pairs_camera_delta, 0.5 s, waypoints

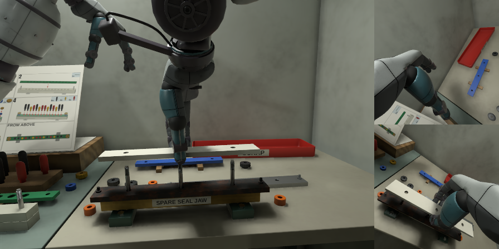R -14 44 414, 4 98 20, -5 -20 98, 32, tips 21 30 153, 33 83 155, 9 83 154. L -219 -176 639, 3 98 17, -53 16 -83, 119, tips 21 13 152, 30 -130 154, 6 -130 154. Base. Camera 242, -3 -98 -17

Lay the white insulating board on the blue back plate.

R: position x=-9 y=-24 z=+193 grip=-15 thumb thumb_x=+2 thumb_y=+23 thumb_z=-6 index index_x=-1 index_y=-12 index_z=-3 middle middle_x=+0 middle_y=-11 middle_z=-4 | L: position x=+0 y=+0 z=+0 | base forward=+0 left=+0 turn_left=+0.0
